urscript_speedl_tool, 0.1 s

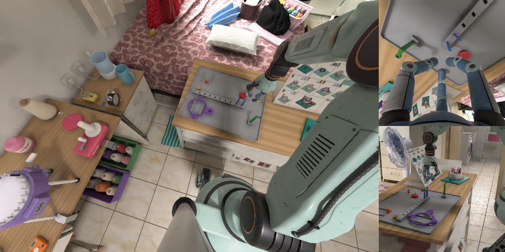R 343 565 386, 0 100 0, 17 0 98, 19, tips 0 -18 146, 15 9 146, -15 9 147. Base. Camera 704, 0 93 36, 100 0 0

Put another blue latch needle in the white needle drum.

speedl(in_tool([0.166, 0.027, 0.040, 0.02, -0.01, 0.49]), a=5)
rq_move(221)
set_thumb([0.000, 0.000, 0.000])
set_index([0.000, 0.000, 0.000])
set_middle([0.000, 0.000, 0.000])
set_base([0.000, 0.000, 0.00])
